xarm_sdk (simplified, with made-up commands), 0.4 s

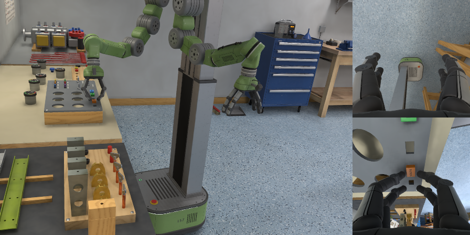R 511 175 95, 4 34 -94, -99 14 0, 24, tips 18 -20 146, 18 20 147, -18 19 146, -18 -19 146. L 4 633 168, 0 0 -100, 100 -3 0, 126, tips 18 74 147, 18 -74 147, -18 -74 147, -18 74 147. Base. Camera 844 1714 647, -42 -83 -37, -91 41 9
right.set_servo_cartesian([511.3, 174.8, 94.5, 179.8, 19.9, -97.8])
right.set_gripper_position(159)
right.move_thumb(18.2, -19.5, 146.2)
right.move_index(18.4, 20.0, 147.0)
right.move_middle(-18.4, 19.4, 146.4)
right.move_ring(-18.4, -19.0, 146.4)
left.set_servo_cartesian([4.1, 633.2, 168.2, 179.9, -0.1, 88.5])
left.set_gripper_position(850)
left.move_thumb(18.4, 74.0, 146.6)
left.move_index(18.4, -74.1, 146.5)
left.move_middle(-18.4, -74.1, 146.5)
left.move_ring(-18.4, 74.1, 146.5)
base.move(0.0, 0.0, 0.0)

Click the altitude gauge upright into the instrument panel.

right.set_servo_cartesian([511.9, 174.3, 115.1, 179.8, 19.9, -97.8])
right.set_gripper_position(363)
right.move_thumb(18.2, -36.7, 146.2)
right.move_index(18.4, 36.6, 146.5)
right.move_middle(-18.4, 36.8, 146.4)
right.move_ring(-18.4, -36.7, 146.4)
left.set_servo_cartesian([3.9, 632.9, 168.4, 179.9, -0.1, 88.5])
